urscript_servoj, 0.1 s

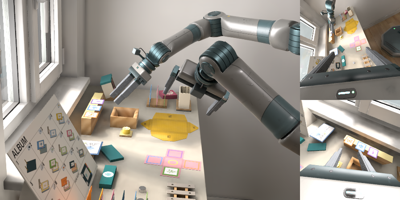R joints 85 68 -101 97 55 -39 47, 739 -496 141, 70 1 -72, 1 -100 -1, 64. L joints 71 29 -44 87 -77 89 -70, 656 56 338, -7 -73 -68, -84 41 -36, 128. Torso joints 666. Base. Camera 1132 1141 784, -29 -89 -36, -95 29 6
servoj([1.4860, 1.1949, -1.7599, 1.6894, 0.9517, -0.6763, 0.8263]) # right
rq_move(127) # right
servoj([1.2436, 0.5040, -0.7711, 1.5219, -1.3521, 1.5551, -1.2147]) # left
rq_move(0) # left
set_torso([0.666])
set_base([0.000, 0.000, 0.0000])

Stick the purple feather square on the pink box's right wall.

servoj([1.4513, 1.1734, -1.7298, 1.5472, 0.9068, -0.7213, 0.9384]) # right
servoj([1.2432, 0.5040, -0.7714, 1.5214, -1.3522, 1.5550, -1.2156]) # left
set_base([0.000, 0.000, 0.0001])
